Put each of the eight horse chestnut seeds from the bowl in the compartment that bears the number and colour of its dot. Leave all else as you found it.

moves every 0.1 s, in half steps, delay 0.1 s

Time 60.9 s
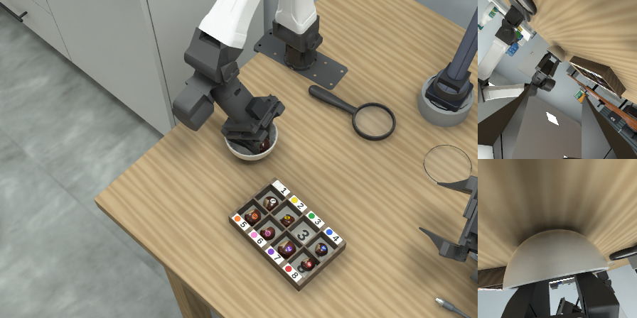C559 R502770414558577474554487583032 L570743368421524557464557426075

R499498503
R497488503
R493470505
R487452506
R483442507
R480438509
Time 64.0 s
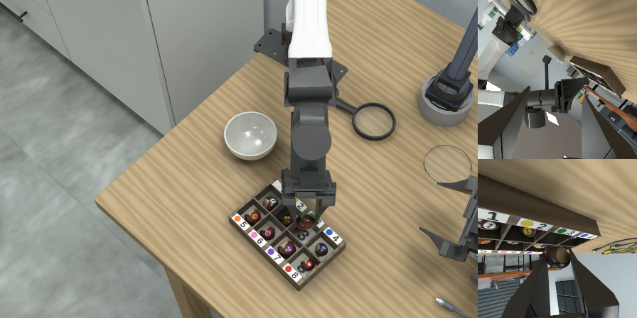C559 R518762368498574433600497494032 L570743368421524557464557426075

hold
hold
R499508494
R499518494
R499522494
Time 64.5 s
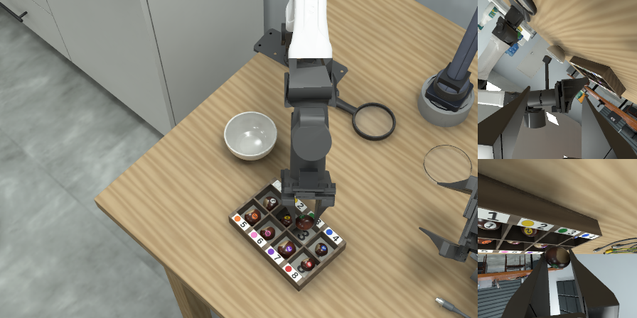C559 R519762367498574433600498494032 L570743368421524557464557426075

R498522496
R498518496
R499514498
hold
hold
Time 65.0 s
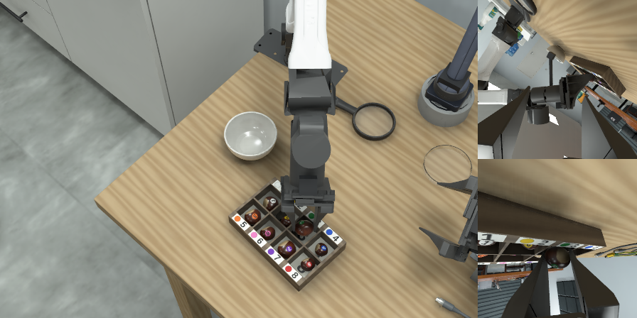C559 R518767367497574433600498494032 L570743368421524557464557426075

hold
R501500497500500500504
hold
R499498498
R498490501
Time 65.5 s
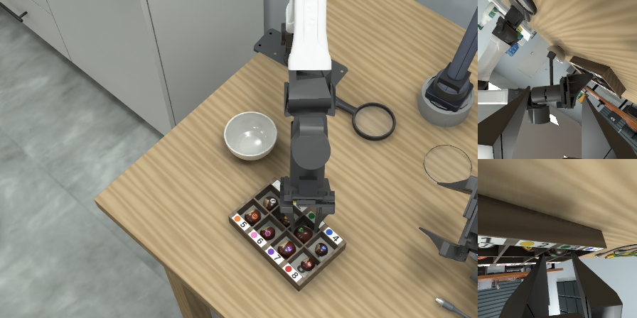C559 R518767367498574433600498494036 L570743368421524557464557426075

R498478501
R501460502
R500446504500500500497
R499434513
R500424526
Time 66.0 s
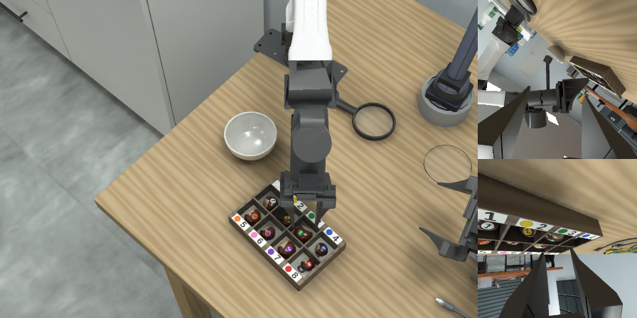C559 R518761367497574433600498493035 L570743368421524557464557426075

R502426549501498502503
R504434570501496502529
R504442581503496503500
R505448583503496503517
R503460568
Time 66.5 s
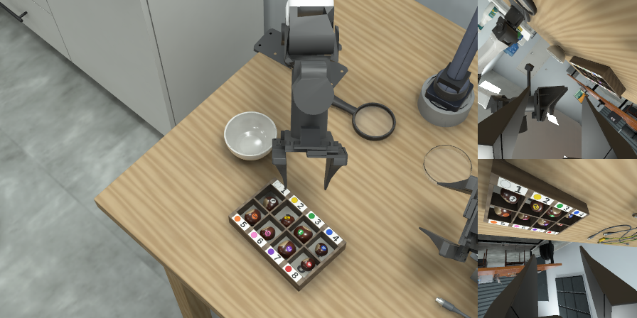C559 R519744378498574433600498495062 L570743368421524557464557426075

R502472551503498503500
R500484530
hold
hold
R499500503
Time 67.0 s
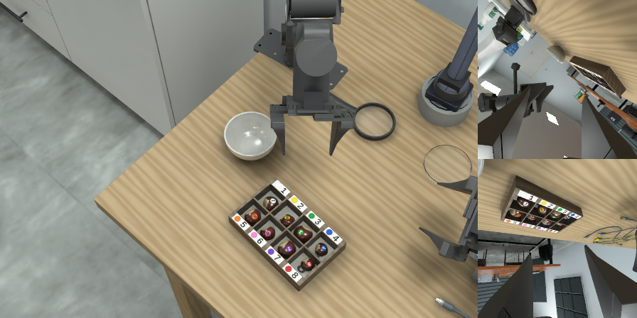C559 R519738389498575434600500496075 L570743368421524557464557426075

hold
R499500503
hold
hold
hold
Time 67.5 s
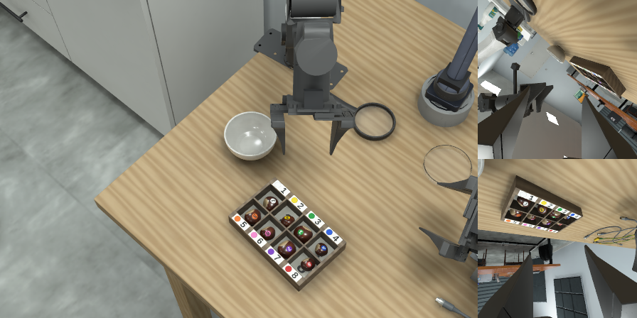C559 R519738389498575434600500497075 L570743368421524557464557426075

hold
hold
